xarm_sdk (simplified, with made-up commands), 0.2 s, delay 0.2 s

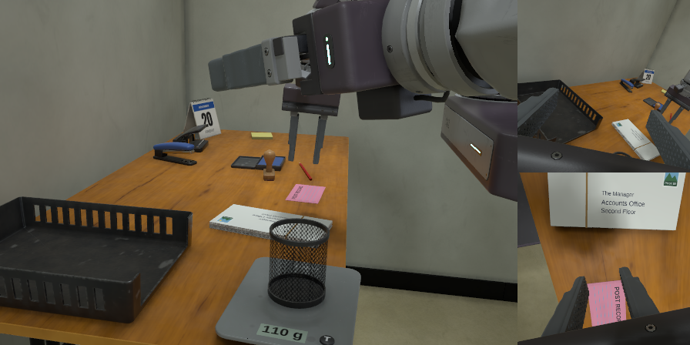R 420 -174 126, 8 -6 -100, 100 6 7, 40. L 392 382 345, 64 -75 -17, -75 -66 9, 110. Camera 340 787 372, 17 -94 -28, -98 -19 2
right.set_servo_cartesian([420.0, -174.4, 125.8, 175.8, 3.8, 93.3])
right.set_gripper_position(310)
left.set_servo_cartesian([392.2, 381.6, 345.2, 152.9, -78.7, -22.1])
left.set_gripper_position(850)

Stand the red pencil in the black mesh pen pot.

right.set_servo_cartesian([423.3, -282.3, 128.9, 176.7, 16.5, 97.7])
